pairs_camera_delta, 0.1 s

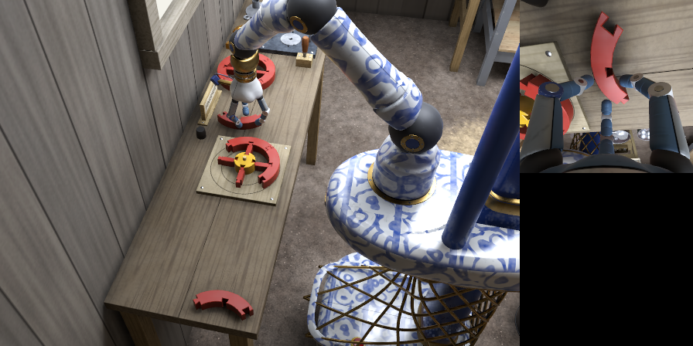R -35 -155 1502, 2 67 74, 76 -49 42, 44, tips 0 -30 147, 26 15 146, -26 15 146. Base. Camera 1047, -2 -67 -74

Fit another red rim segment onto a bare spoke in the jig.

position x=+0 y=+8 z=+8 rotation rx=+0.1 ry=+0.0 rz=+0.0 grip=+1 thumb thumb_x=+0 thumb_y=+0 thumb_z=+0 index index_x=+0 index_y=+0 index_z=+0 middle middle_x=+0 middle_y=+0 middle_z=+0 | base forward=+0 left=+0 turn_left=+0.0
